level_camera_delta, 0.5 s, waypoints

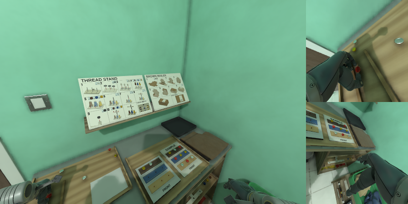R 329 528 255, 4 100 5, 21 -6 98, 96, tips 15 -12 123, 21 106 124, 4 106 125, -13 107 122, -28 104 102. L -527 625 323, 0 100 0, 57 0 -82, 16, tips 17 -25 106, 17 -68 107, 6 -44 74, -10 -40 66, -21 -39 60. Base. Camera 635, 0 33 94, 100 0 0

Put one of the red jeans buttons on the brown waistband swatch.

R500500500 L500507500500500500491t500494500i500508500m500500499r500500499l500501499
